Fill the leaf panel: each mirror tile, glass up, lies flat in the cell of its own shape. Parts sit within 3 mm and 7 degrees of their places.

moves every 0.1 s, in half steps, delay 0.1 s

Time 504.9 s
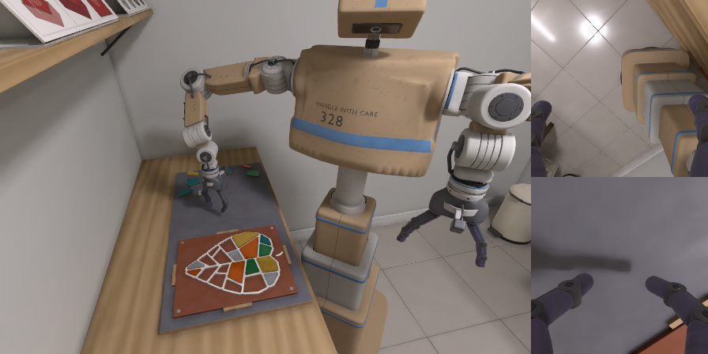C533 R447671471501600500580499440049t500467646i500533646e440566510 L591614358500600500413500549126t500575646i500426647e641529354

R432498603501534502500
R435496598500532500500
R441496592500530500500
R455498573501524502500
R467500553501516502500
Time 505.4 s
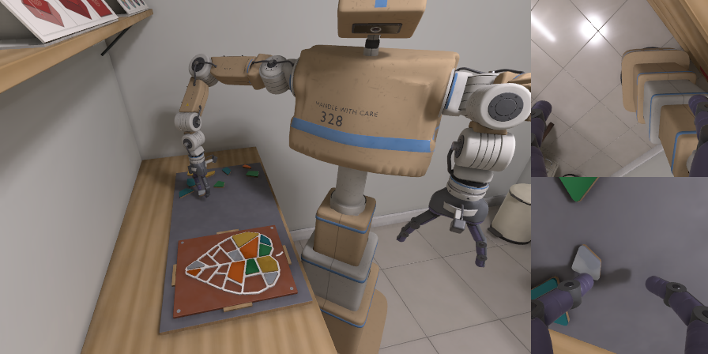C533 R430672497500600500559500420049t500467646i500533646e446557525 L590614358500600500413500549126t500575646i500426647e641529354

R480500533500510500500
R492502515500506500500
R500502506
hold
hold
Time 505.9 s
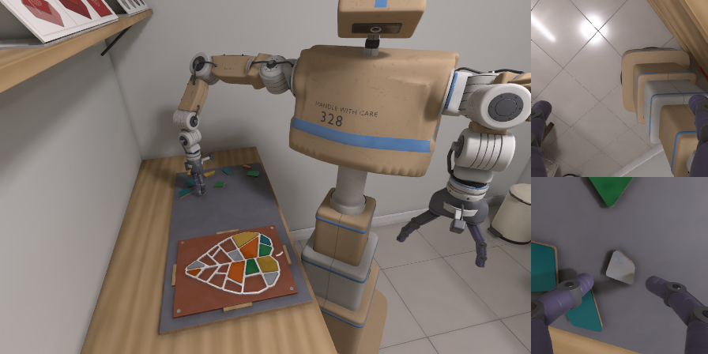C533 R426673503500600500554500416049t500467646i500533646e446556527 L590615358500600500413500549126t500575646i500426647e641529354

hold
hold
R502496499
R504496499
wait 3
R504506499t500505500i500495500
R504516499
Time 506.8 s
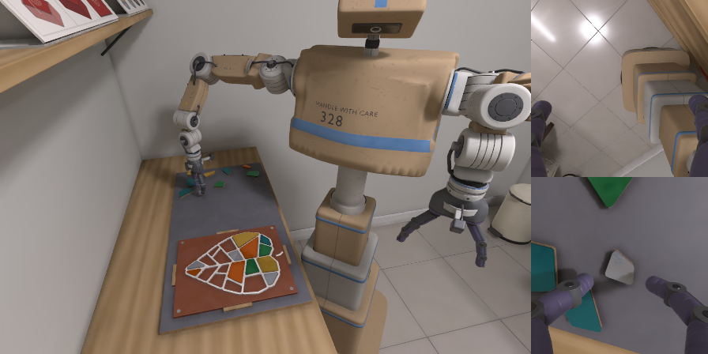C533 R426673503500600500554500416049t500467646i500533646e446556527 L591615358500600500413500549126t500575646i500426647e641529354

R502516501
R500508500t500504500i500495500
Rt500504500i500495500
Rt500504500i500495500
Rt500504500i500495500
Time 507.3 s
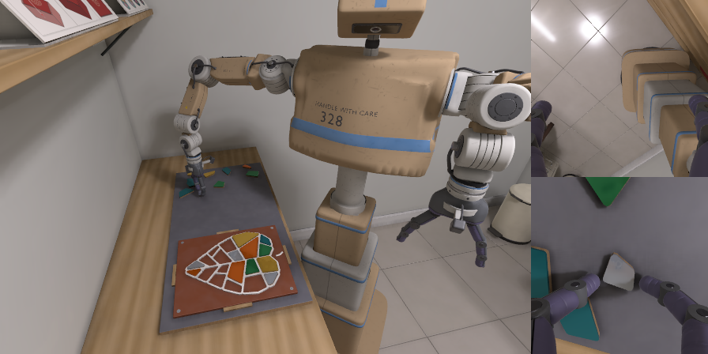C533 R426676503500600500554500416035t500474646i500526646e445558525 L590615358500600500413500549126t500575646i500426647e641529354

R502498501t500504500i500495500
Rt500504500i500495500
Rt500504500i500495500
Rt500504500i500495500
Rt500504500i500495500
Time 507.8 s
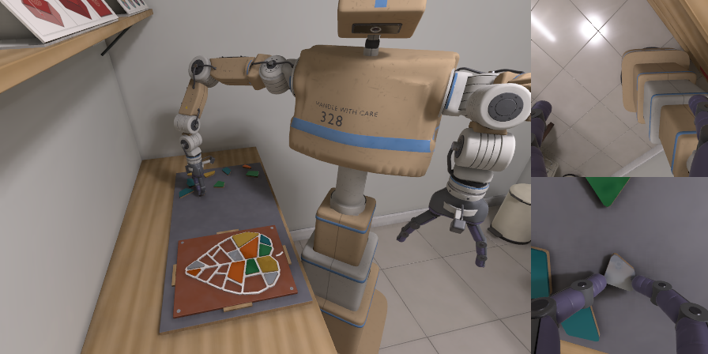C533 R426676503500600500554500416023t500480646i500519646e445559525 L591615358500600500413500549126t500575646i500426647e641529354

Rt500505500i500501500
Rt500505500
Rt500505500
Rt500505500
Rt500499500i500499500
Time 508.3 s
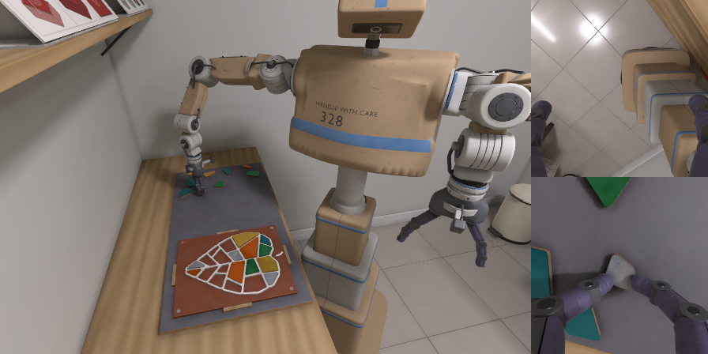C533 R426676503500600500554500416016t500486646i500519647e445558525 L591615358500600500413500549126t500575646i500426647e641529354

R504498499t500503499i500492498
Rt500507496i500486495
Rt500510496i500484494
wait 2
R502488501
R504478499500498500500
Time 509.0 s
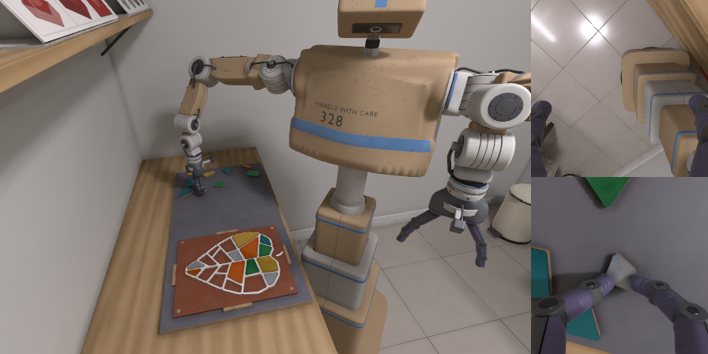C533 R426676503500600500554500416014t500487646i500518646e445558525 L591615358500600500413500549126t500575646i500426647e641529354

R510474485500488500500
R515478465500474500500
R525486441500454500500
R532492422500438500500
R538494408500428500500
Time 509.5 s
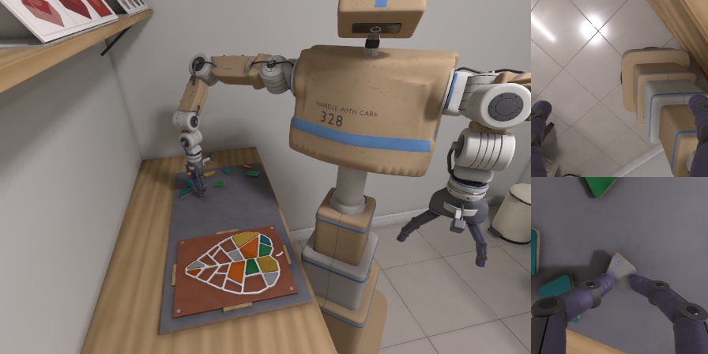C533 R428672498500600500564500423014t500487646i500518646e445557525 L591614358500600500413500549126t500575646i500426647e641529354

R540496401500424500500
R542496400500422500500
R544496398500420500500
R542492400500422500500
R542488399500422500500e486524415
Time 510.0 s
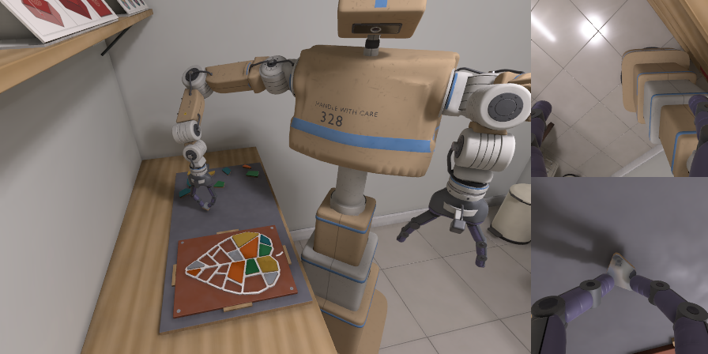C533 R438671470500600500599500488014t500487646i500518646e440566511 L590615358500600500413500549126t500575646i500426647e641529354

R542486400500420500500
R542486400500420500500
R542490400500420500500
R542492399500422500500
R544494398498420501500
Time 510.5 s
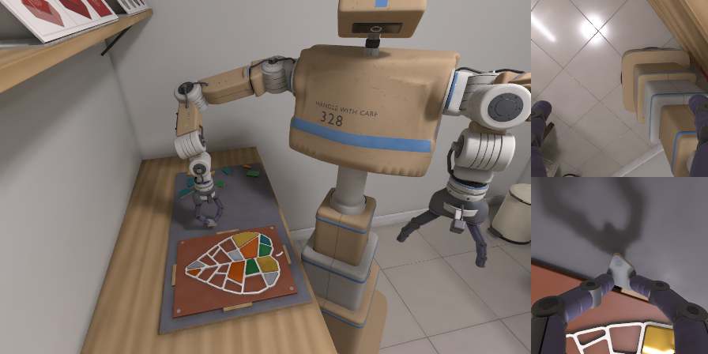C533 R448669444500600500582499557014t500487646i500518646e439571488 L591615358500600500413500549126t500575646i500426647e641528354

R544496400498420501500
R541498403500422500500e532498393
R540496401500422500500
R538496408498426501500
R538498414498432501500
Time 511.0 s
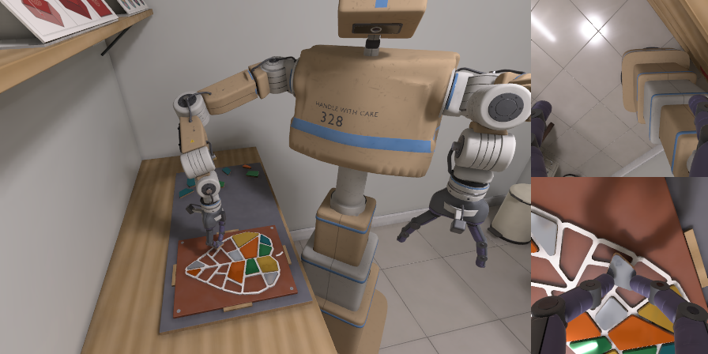C533 R459669417500600501524499597014t500487646i500518646e445573461 L591615358500600500413500549126t500575646i500426647e641529354

R528500432498446501500
R520504453498460501500
R513508473498476501500
R507510488498488501500
R501508498
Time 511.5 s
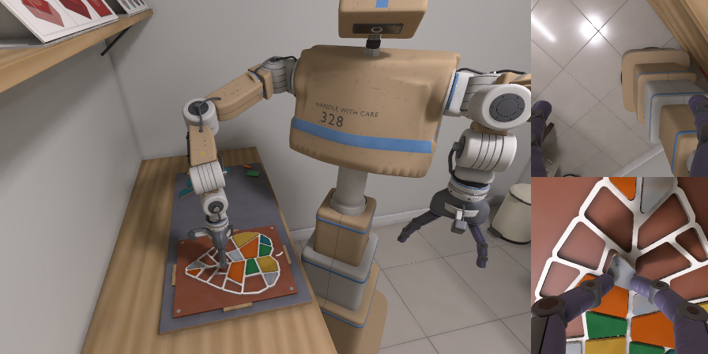C533 R465670400500600500480500598014t500487646i500518646e455573445 L591615358500600500413500549126t500575646i500426647e642529354

hold
R501498504
hold
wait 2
R499498504
hold
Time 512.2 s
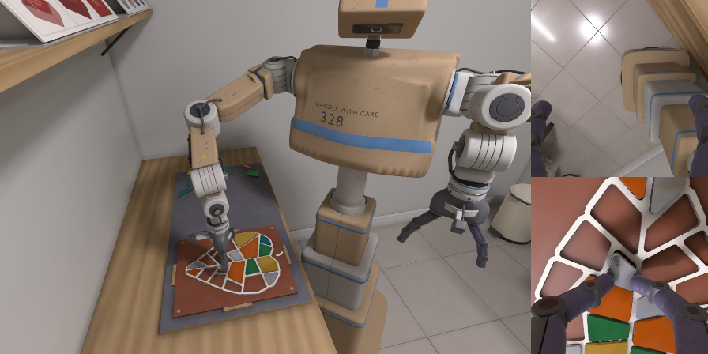C533 R465672399500600500478500598014t500487646i500518646e456573445 L591615358500600500413500549126t500575646i500426647e642529354

hold
R501496504
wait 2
R501498502
R501502502
R501504504500502500500
R501506504
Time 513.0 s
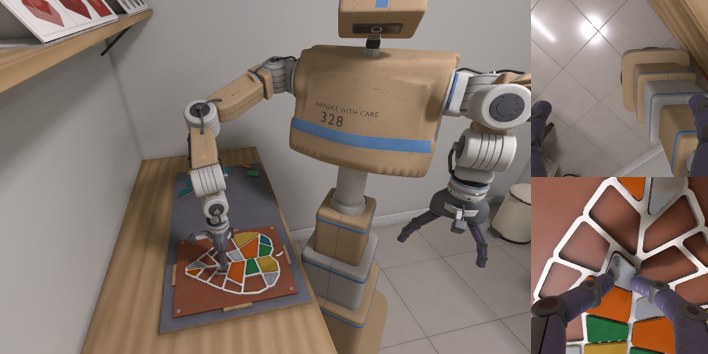C533 R465672400500600500478500598014t500487646i500518646e455574445 L591615358500600500413500549126t500575646i500426647e642529354

R502506501
R502506501
hold
R501500504
hold
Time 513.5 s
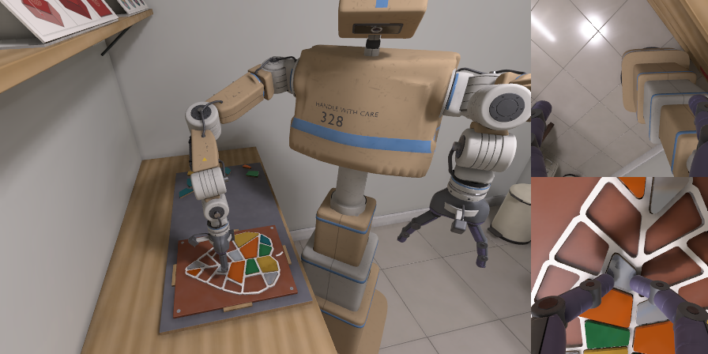C533 R465674400500600500479500598014t500487646i500517646e456575444 L591615358500600500413500549126t500575646i500426647e642529354

hold
Rt500509496i500486494
R499498504t500503498i500492497
Rt500496500i500499500
Rt500494500i500502500
Rt500494501i500503501
Rt500494501i500504501
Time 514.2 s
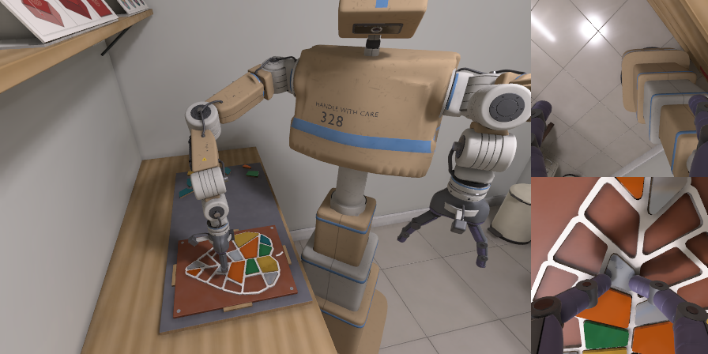C533 R465674400500600500479500598018t500483646i500517646e456575445 L591615358500600500413500549126t500575646i500426647e642529354

R501496502t500497500i500502500
R501492502t500499500
R501490504t500501500
hold
R502496501
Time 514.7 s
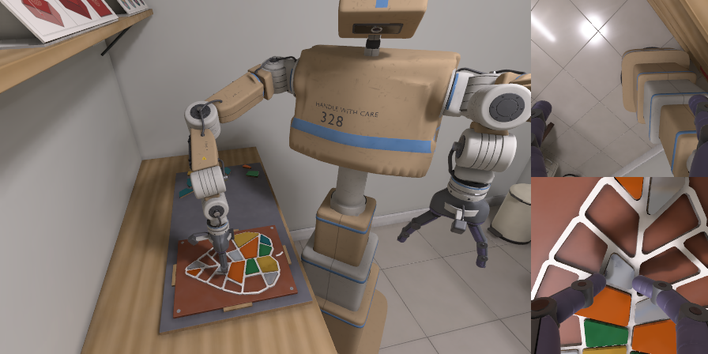C533 R465673400500600500479500598024t500479646i500520646e456575445 L591615358500600500413500549126t500575646i500426647e642529354

Ri500499500
hold
R501494502t500488500i500512500
R501488502t500477500i500523500
R497484511t500480500
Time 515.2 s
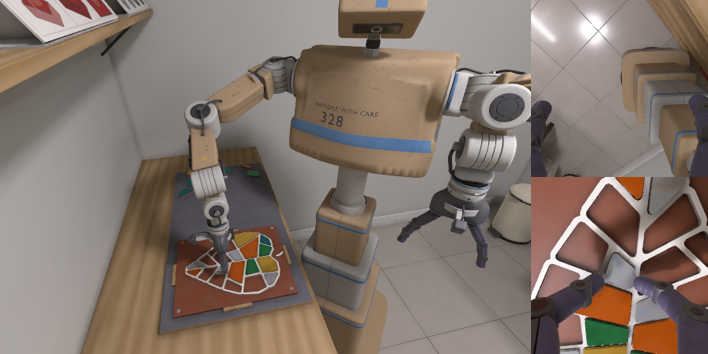C533 R465673400500600500479500598034t500474646i500524647e456574445 L591615358500600500413500549126t500575646i500426647e642529354

R489484526500504500500
R475488549500508500500
R460492572500510500500
R451494591502514499500
R447496598502516499500
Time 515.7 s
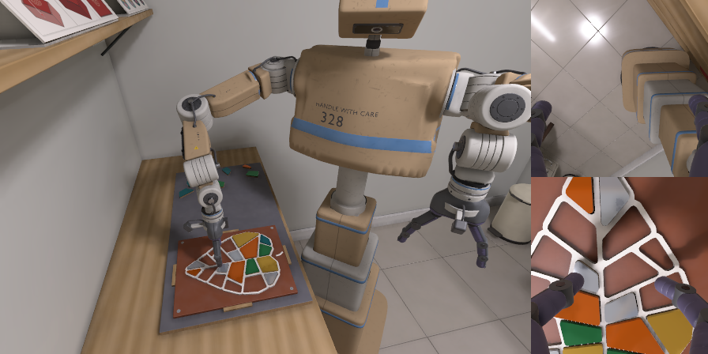C533 R459670411500600500485500599067t500458646i500542646e449572454 L591615358500600500413500549126t500575646i500426647e642529354

R444498603500516500500
R444498603500516500500
R444498603500516500500
R442500604500516500500
R444502603500516500500
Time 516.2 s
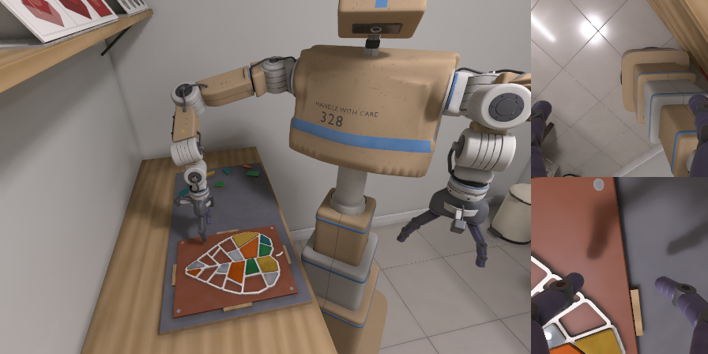C533 R444670438500600500500500600068t500458646i500542646e439570480 L591615358500600500413500549126t500575646i500426647e642529354

R444504603502516499500
R446506601502516499500
R444504601500516500500
R444500603500516500500
R444498603501516502500
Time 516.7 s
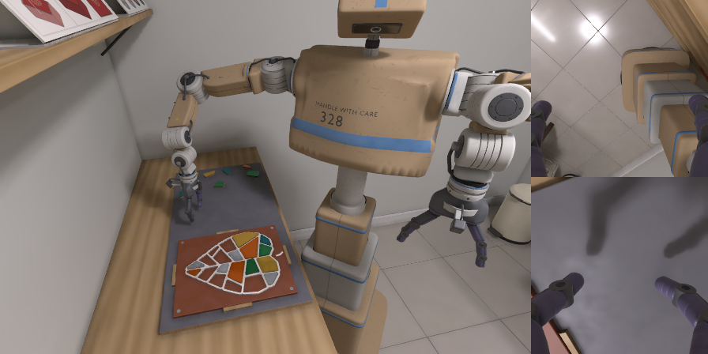C533 R429672465500600500514500599068t500458646i500542646e438566503 L590615358500600500413500549126t500575646i500426647e641529354

R446498603501516502500
R446496601500516500500
R447496597500516500500
R450496593500516500500
R459496581501512502500
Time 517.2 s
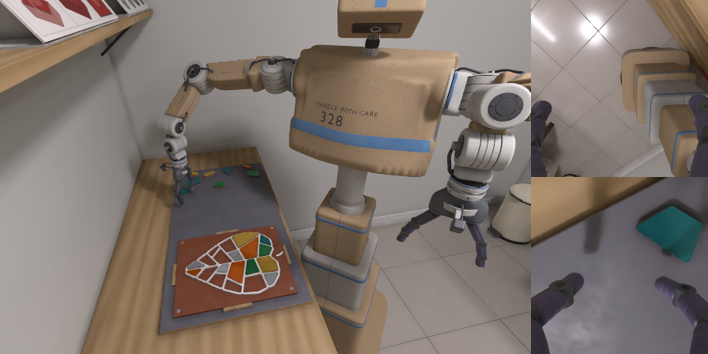C533 R414672492501600500529500596068t500458646i500542646e442562517 L591615358500600500413500549126t500575646i500426647e641529354

R471498558501508502500
R481500541501506502500
R490502522500504500500
hold
R501500502
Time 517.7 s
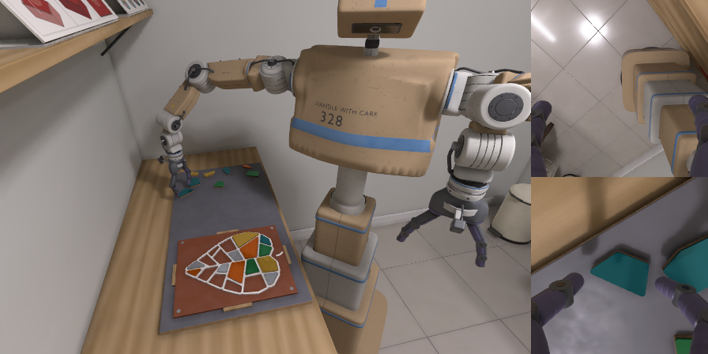C533 R408673504501600500535500594068t500458646i500542646e443562519 L591615358500600500413500549126t500575646i500426647e642529354

R502498501
hold
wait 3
R506496498
hold
hold
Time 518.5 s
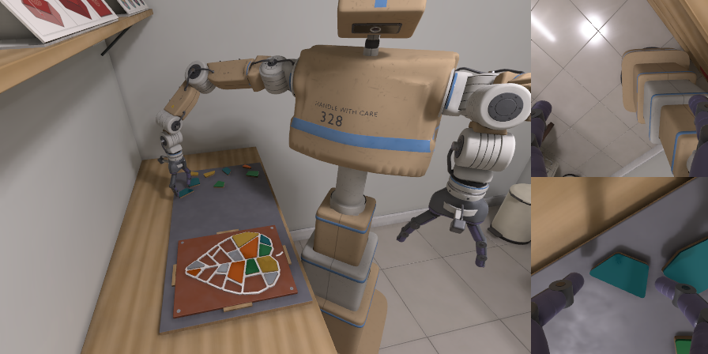C533 R408673504501600500535500594068t500458646i500542646e443562519 L590615358500600500413500549126t500575646i500426647e642529354

hold
R502506499t500505500i500495501
R504516499
R504514501t500505500i500495500
R504508501t500505500i500495500
